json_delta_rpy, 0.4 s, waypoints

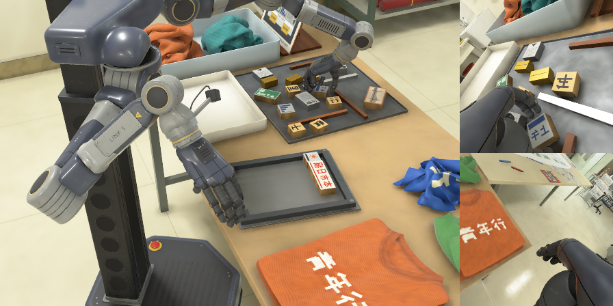R 302 -439 266, 0 0 -100, 82 -57 0, 96, tips 15 -12 123, 21 106 124, 4 106 125, -13 107 122, -28 104 102. L 482 408 28, 0 0 -100, 99 -15 0, 53, tips 15 -13 124, 24 -81 125, 6 -81 125, -10 -40 66, -22 -39 60. Base. Camera 497 -1331 1063, -15 79 -60, 99 16 -4

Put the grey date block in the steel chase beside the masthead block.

{"right": {"position": {"x": 0.3, "y": -0.5, "z": 0.1}, "rotation": {"roll": -0.1, "pitch": 0.1, "yaw": 0.0}, "ring": {"ring_x": 0.0, "ring_y": -0.1, "ring_z": 0.0}}, "left": {"position": {"x": 0.1, "y": 0.5, "z": -0.4}, "rotation": {"roll": 0.1, "pitch": -0.1, "yaw": -0.2}, "grip": 0.44, "thumb": {"thumb_x": 0.0, "thumb_y": -6.0, "thumb_z": 0.0}, "index": {"index_x": 0.0, "index_y": 5.0, "index_z": 0.0}, "middle": {"middle_x": 0.0, "middle_y": 5.0, "middle_z": 0.0}, "ring": {"ring_x": -0.1, "ring_y": 0.0, "ring_z": -0.6}, "little": {"little_x": 0.4, "little_y": -0.1, "little_z": -0.4}}, "base": {"forward": 0.4, "left": 0.2, "turn_left": 0.0}}
